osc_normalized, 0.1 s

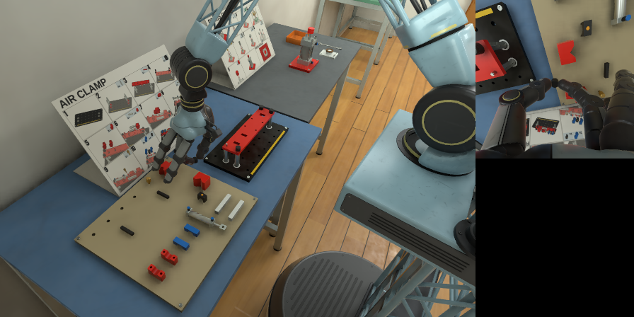R 592 216 929, 1 0 -100, 15 99 0, 11, tips 0 -18 176, 30 114 166, 0 16 178, -30 113 166. Camera 109 683 1547, 42 -60 -68, -79 -61 5

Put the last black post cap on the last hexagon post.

[-0.048, -0.120, 0.078, 0.000, -0.004, -0.128, 1.00, 0.000, 0.000, 0.000, 0.000, -0.015, 0.011, 0.000, 0.000, 0.000, 0.000, -0.020, 0.011]
